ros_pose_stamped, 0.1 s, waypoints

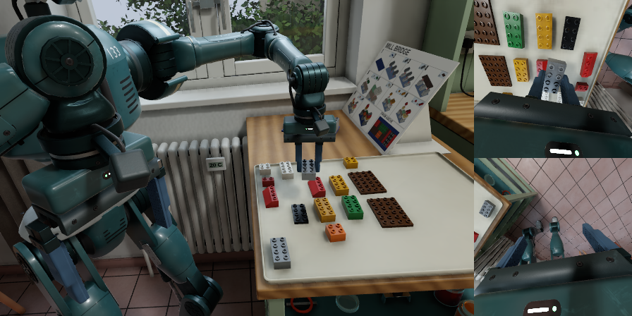R 376 -178 1075, 0 0 -100, 0 -100 0, 110. L 420 292 942, 1 0 -100, -92 -39 -1, 30. Base. Camera 636 -314 1315, -50 73 -47, 84 53 -9
right_pose: {position: {x: 0.3762, y: -0.1781, z: 1.0752}, orientation: {x: -1.000, y: 0.000, z: 0.000, w: 0.000}}
right_gripper: {position: 0.1100}
left_pose: {position: {x: 0.4195, y: 0.2917, z: 0.9418}, orientation: {x: -0.833, y: 0.554, z: -0.004, w: 0.002}}
left_gripper: {position: 0.0303}
base: {forward: 0.0000, left: 0.0000, turn_left: 0.000}

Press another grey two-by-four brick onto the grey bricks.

right_pose: {position: {x: 0.3764, y: -0.1783, z: 1.0754}, orientation: {x: -1.000, y: 0.000, z: 0.000, w: 0.000}}
left_pose: {position: {x: 0.3943, y: 0.3648, z: 0.9444}, orientation: {x: -0.836, y: 0.549, z: -0.002, w: 0.003}}
left_gripper: {position: 0.0001}
base: {forward: -0.0003, left: 0.0004, turn_left: 0.001}
